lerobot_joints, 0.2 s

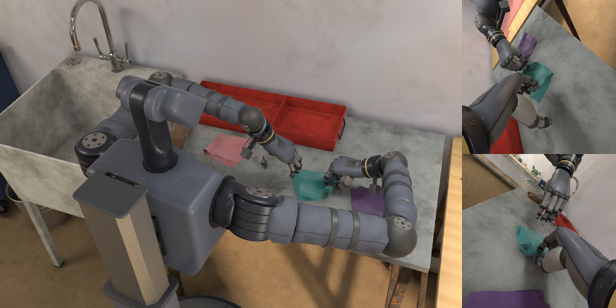R joints 58 66 -69 84 137 -72 -90, 480 -283 28, -2 35 -94, -2 94 35, 0, tips 15 41 122, 17 55 123, 6 45 63, -10 42 56, -22 42 51. L joints 89 9 -94 103 70 -61 15, 432 -124 75, 17 18 -97, -17 97 15, 72, tips 15 -4 124, 21 -91 126, 4 -91 125, -12 -91 121, -28 -93 108. Torso joints 609. Base. Camera -539 -555 1141, 62 38 -68, 48 -88 -6
{"right_j1.pos": 57.7, "right_j2.pos": 65.6, "right_j3.pos": -69.1, "right_j4.pos": 84.0, "right_j5.pos": 136.8, "right_j6.pos": -71.8, "right_j7.pos": -90.1, "right_grip.pos": 0, "right_thumb_x.pos": 15.1, "right_thumb_y.pos": 40.9, "right_thumb_z.pos": 122.0, "right_index_x.pos": 16.6, "right_index_y.pos": 55.2, "right_index_z.pos": 123.4, "right_middle_x.pos": 6.4, "right_middle_y.pos": 44.7, "right_middle_z.pos": 62.9, "right_ring_x.pos": -9.8, "right_ring_y.pos": 42.5, "right_ring_z.pos": 55.9, "right_little_x.pos": -22.1, "right_little_y.pos": 41.7, "right_little_z.pos": 51.0, "left_j1.pos": 89.2, "left_j2.pos": 8.9, "left_j3.pos": -93.7, "left_j4.pos": 103.1, "left_j5.pos": 70.4, "left_j6.pos": -61.4, "left_j7.pos": 14.9, "left_grip.pos": 75, "left_thumb_x.pos": 14.7, "left_thumb_y.pos": -3.6, "left_thumb_z.pos": 124.4, "left_index_x.pos": 20.9, "left_index_y.pos": -90.6, "left_index_z.pos": 125.7, "left_middle_x.pos": 3.9, "left_middle_y.pos": -90.6, "left_middle_z.pos": 125.4, "left_ring_x.pos": -12.3, "left_ring_y.pos": -91.0, "left_ring_z.pos": 121.4, "left_little_x.pos": -27.8, "left_little_y.pos": -92.5, "left_little_z.pos": 107.9, "t1.pos": 608.6, "forward.pos": 0.0, "left.pos": 0.0, "turn_left.pos": 0.0}

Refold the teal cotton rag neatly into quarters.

{"right_j1.pos": 57.6, "right_j2.pos": 65.5, "right_j3.pos": -69.2, "right_j4.pos": 83.9, "right_j5.pos": 136.7, "right_j6.pos": -71.7, "right_j7.pos": -90.2, "right_grip.pos": 0, "right_thumb_x.pos": 17.2, "right_thumb_y.pos": 55.8, "right_thumb_z.pos": 116.0, "right_index_x.pos": 18.9, "right_index_y.pos": 39.5, "right_index_z.pos": 116.4, "right_middle_x.pos": 6.3, "right_middle_y.pos": 44.1, "right_middle_z.pos": 63.6, "right_ring_x.pos": -9.9, "right_ring_y.pos": 42.6, "right_ring_z.pos": 55.8, "right_little_x.pos": -21.5, "right_little_y.pos": 41.0, "right_little_z.pos": 51.7, "left_j1.pos": 88.7, "left_j2.pos": 11.7, "left_j3.pos": -92.5, "left_j4.pos": 102.9, "left_j5.pos": 74.0, "left_j6.pos": -60.6, "left_j7.pos": 12.1, "left_grip.pos": 79, "left_thumb_x.pos": 14.7, "left_thumb_y.pos": -1.6, "left_thumb_z.pos": 124.4, "left_index_x.pos": 20.9, "left_index_y.pos": -91.7, "left_index_z.pos": 125.7, "left_middle_x.pos": 3.9, "left_middle_y.pos": -91.8, "left_middle_z.pos": 125.4, "left_ring_x.pos": -12.3, "left_ring_y.pos": -92.2, "left_ring_z.pos": 121.3, "left_little_x.pos": -27.8, "left_little_y.pos": -94.0, "left_little_z.pos": 107.4, "t1.pos": 609.1, "forward.pos": -0.1, "left.pos": 0.0, "turn_left.pos": 0.0}
